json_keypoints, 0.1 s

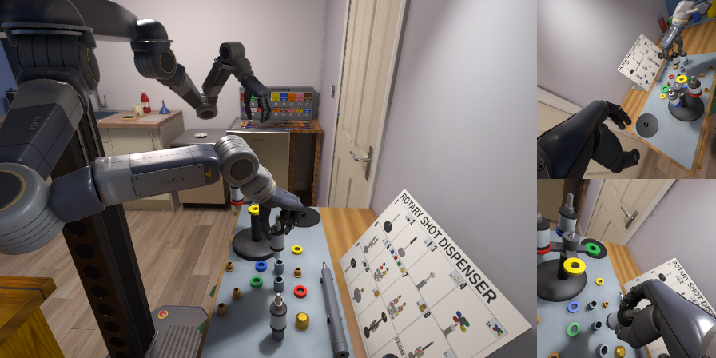R 488 -219 198, 0 0 -100, 75 67 0, 27, tips 15 24 124, 24 66 125, 6 67 126, -10 41 57, -22 41 52. L 411 201 373, 0 0 -100, -83 56 0, 44, tips 15 -17 124, 24 -76 125, 6 -76 125, -10 -40 66, -22 -39 59. Base. Camera 485 -734 565, -3 91 -42, 100 4 0
{"right": {"points": [487.7, -219.2, 318.0, 470.1, -234.9, 198.0, 505.3, -203.5, 198.0], "thumb": [15.0, 24.2, 124.3], "index": [23.6, 66.1, 125.3], "middle": [6.2, 66.6, 125.6], "ring": [-9.6, 41.2, 57.3], "little": [-21.6, 41.1, 52.0]}, "left": {"points": [410.7, 201.2, 492.8, 385.1, 219.1, 372.7, 437.5, 183.2, 372.9], "thumb": [15.2, -17.4, 124.3], "index": [24.0, -76.1, 125.4], "middle": [5.9, -75.8, 125.1], "ring": [-9.6, -39.9, 65.7], "little": [-21.6, -39.2, 59.1]}, "base": [0.0, 0.0, 0.000]}

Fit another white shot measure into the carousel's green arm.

{"right": {"points": [484.6, -173.1, 342.4, 473.3, -185.0, 222.4, 497.9, -163.4, 222.4], "thumb": [16.2, 43.9, 119.4], "index": [22.4, 57.4, 123.1], "middle": [5.9, 55.6, 121.7], "ring": [-10.6, 42.1, 55.7], "little": [-21.4, 41.4, 51.2]}, "left": {"points": [410.9, 201.3, 492.7, 385.2, 219.0, 372.6, 437.6, 183.1, 372.9], "thumb": [15.3, -17.5, 124.3], "index": [24.0, -76.2, 125.3], "middle": [5.8, -75.9, 125.0], "ring": [-9.6, -39.9, 65.9], "little": [-21.1, -39.0, 58.3]}, "base": [0.1, 0.1, 0.000]}
